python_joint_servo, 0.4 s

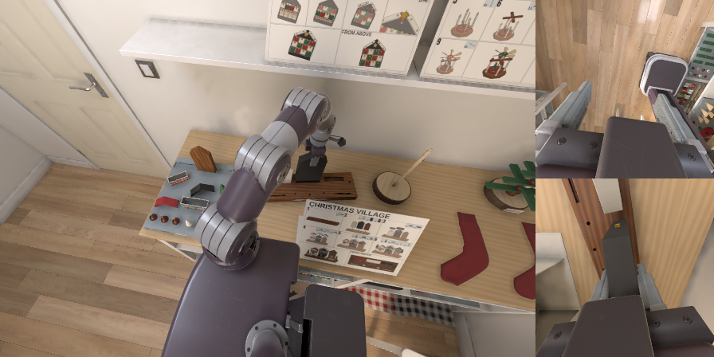R joints 114 58 15 68 0 39 -126, -146 -644 210, 0 -1 -100, 20 -98 1, 36. L joints 48 19 21 107 0 33 -48, 298 453 341, 0 0 -100, 0 -100 0, 94. Torso joints 882. Base. Head -80 59. Camera -50 -68 962, 9 -51 -86, -98 -17 0
right.servo_j([1.997, 1.018, 0.256, 1.183, 0.005, 0.672, -2.201])
right.gripper.move(0.036)
left.servo_j([0.836, 0.335, 0.374, 1.861, 0.000, 0.573, -0.836])
left.gripper.move(0.094)
torso.move(0.882)
base.move(0.000, 0.000, 0.000)
head.move(-1.396, 1.029)

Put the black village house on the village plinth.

right.servo_j([2.001, 1.018, 0.257, 1.183, 0.001, 0.672, -2.206])
right.gripper.move(0.030)
